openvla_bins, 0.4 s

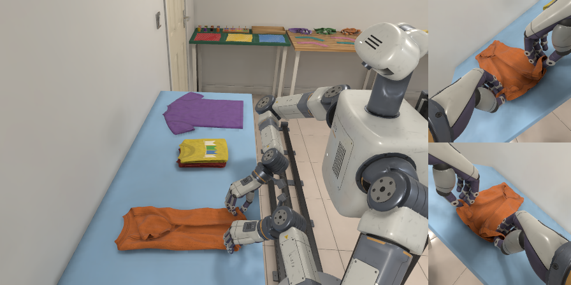R 86 245 1086, -13 90 41, -96 -2 -28, 4, tips 16 41 121, 21 59 124, 4 61 124, -13 60 122, -28 61 109. L 77 318 975, -13 73 67, 96 27 -10, 5, tips 16 -41 121, 21 -59 124, 4 -62 124, -13 -61 122, -28 -62 109. Base. Camera 816, 1 -84 -55

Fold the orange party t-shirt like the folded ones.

125 128 128 128 127 129 0 128 130 128 128 126 128 128 127 128 128 127 128 128 126 128 125 127 128 128 127 130 0 128 126 127 128 131 128 128 131 128 128 131 128 128 131 128 128 128 128
